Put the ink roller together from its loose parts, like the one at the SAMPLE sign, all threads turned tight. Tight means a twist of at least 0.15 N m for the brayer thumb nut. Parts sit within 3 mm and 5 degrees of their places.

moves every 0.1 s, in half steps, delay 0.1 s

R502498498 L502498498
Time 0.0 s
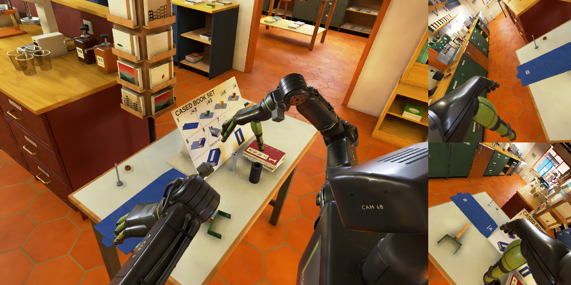C537 R533623414499600500406500534096t515488623i521606624m504606625r487607622l472604602e613621425 L478635336500600500594500466096t515512623i521394624m504394625r487393622l472396602e472597258

hold
Ri501500500r500489501l500498501
Ri502500500m501500500r500458494l502476507
Ri502500500m502500500r502437467l506446496
Rm502500500r503451448l507440468
Rl505463455
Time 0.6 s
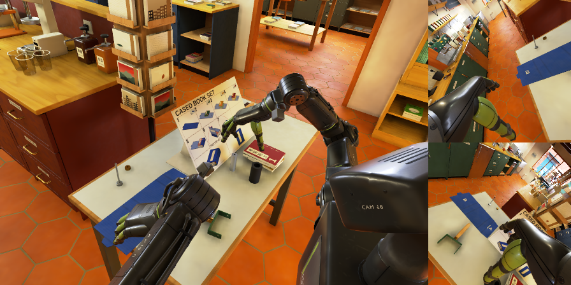C537 R534623414500600500406500534096t515488623i523605624m505606625r488561612l474575609e613621425 L478635336500600500594500466096t515512623i521394624m504394625r487393622l472396602e472597258

Rl501490466
Rl500500486
Rr500500495l500501494
hold
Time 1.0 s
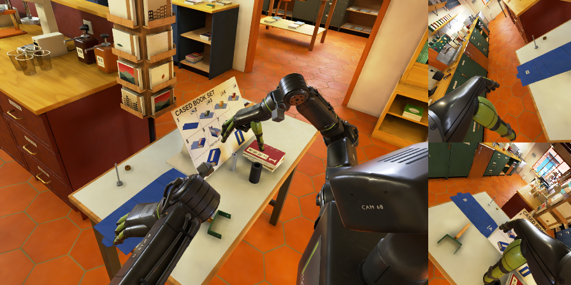C537 R534623414500600500406500534096t515488623i523606624m506606625r490540571l478538563e613621425 L478635336500600500594500466096t515512623i521394624m504394625r487393622l472396602e472597258

Rr500500498 Li501500500r500511501l500502501
Rr500500499 Li502500500m501500500r500542494l502524507
Li502500500m502500500r502563467l506554496
Lr503549448l507560468
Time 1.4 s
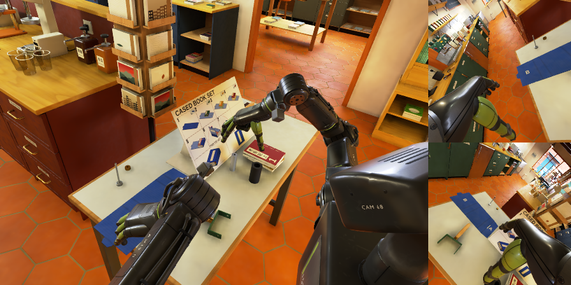C537 R534623414500600500406500534096t515488623i523606624m506606625r490540567l479539560e613621425 L478635336500600500594500466096t515512623i522395624m504394625r487411622l472403606e472597258

Lr502522458l505537455
Ll501510466
Lr500500496l500500486
Lr500500498l500498495
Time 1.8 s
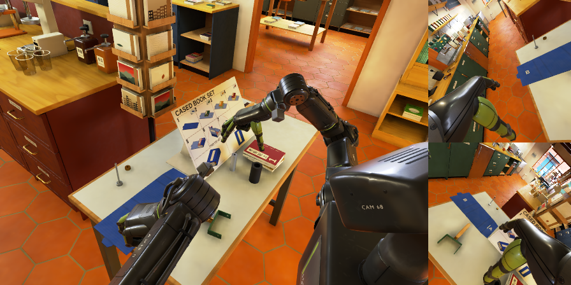C537 R534623414500600500406500534096t515488623i523606624m506606625r490540566l479539560e613621425 L478635336500600500594500466096t515512623i523394624m506394625r490461571l479462566e472597258

Lr500500498l500499497
R499498496500498500500 Lr500500498l501500498
R499500496500496500500 Lr500500498
R499502494500494498500 Lr500500498
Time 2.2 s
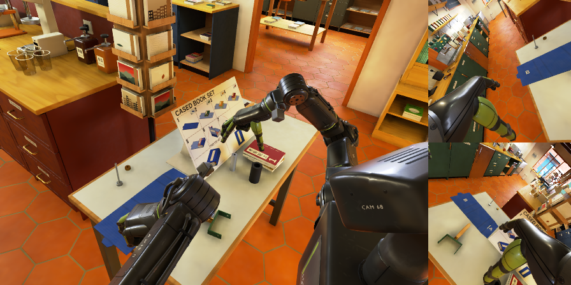C537 R533623414500600500406500533096t515488623i523606624m506606625r490540566l479539560e613621425 L478635336500600500594500466096t515512623i523394624m506394625r490461568l479461560e472597258

R497506494500492498500
R495506493500490498500e492506501 Lr500499499
R495508493497488496500e490508502 Lr500499499
R495510493497486496500e494508501
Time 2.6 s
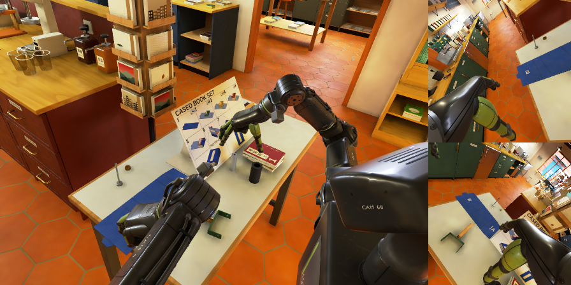C537 R532625413502600499404502527096t515488623i523606624m506606625r490540566l479539560e613622425 L478635336500600500594500466096t515512623i523394624m506394625r490460567l479461560e472597258

R492514491497484496500e494508501
R492516489497482496500e492510501
R490514487497480496500e488506502
R488516486497478496500e492510503
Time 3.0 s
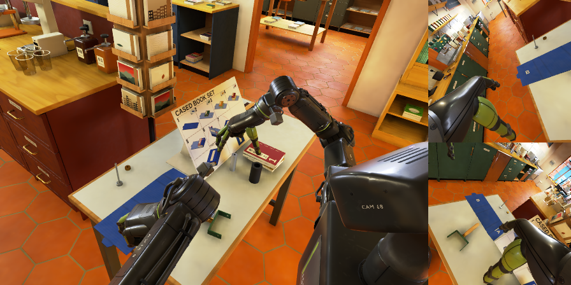C537 R531628412505600497401506515096t515488623i523606624m506606625r490540566l479539560e611623426 L478635336500600500594500466096t515512623i523394624m506394625r490460566l479461560e472597258

R488516486495476497500e486508502
R487518484495474497500e490512504
R485518482496472499500e484510503
R485520482496472499500e482510503
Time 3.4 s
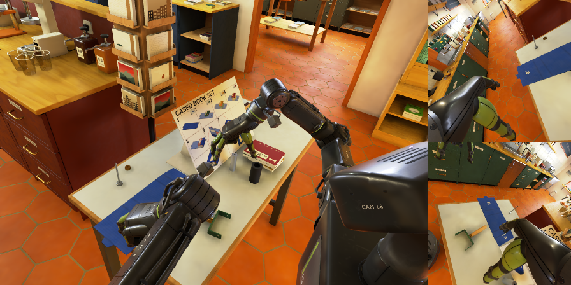C537 R528633409509600496400509496096t515488623i523606624m506606625r490540566l479539560e609624426 L478635336500600500594500466096t515512623i523394624m506394625r490460566l479461560e472597258

R483518483498472500500e482510503
R483522481498470500500e480510503
R482520479496468501500e478506504
R480520479496468501500e476506504
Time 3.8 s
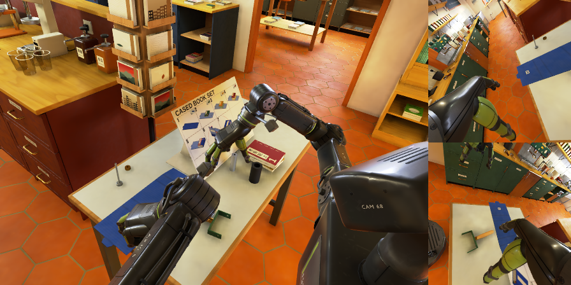C537 R524638406511599495404509474096t515488623i523606624m506606625r490540566l479539560e605626427 L478635336500600500594500466096t515512623i523394624m506394625r490460566l479461560e472597258

R480518479496470501500e481504505
R480518479496470503500e483502505
R482520479496470503500e478500504
R482518479496470503500e478498504
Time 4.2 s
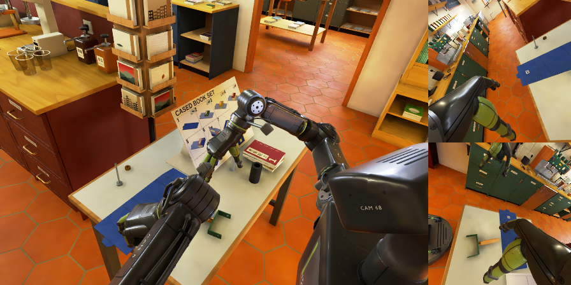C537 R520642402511599495411507454096t515488623i523606624m506606625r490540566l479539560e601626428 L478635336500600500594500466096t515512623i523394624m506394625r490460566l479461560e472597258

R481518481499470504500e478494504
R483518481499472504500e485488505
R483518483499474504500e487488504
R486516486499476504500e482490503
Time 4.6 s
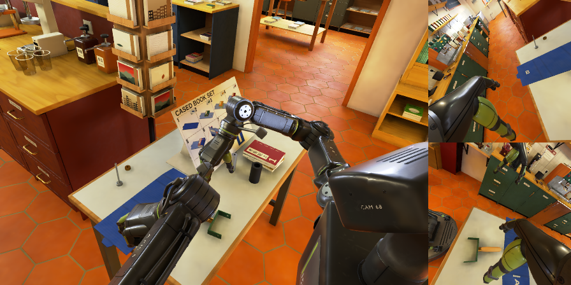C537 R515647398509599496425504434096t515488623i523606624m506606625r490540566l479539560e596625429 L478635336500600500594500466096t515512623i523394624m506394625r490460566l479461560e472597258

R486516486499476504500e482490503
R488516488499476504500e482486503
R488516490501480504500e484486503
R490514491501482504500e486486502
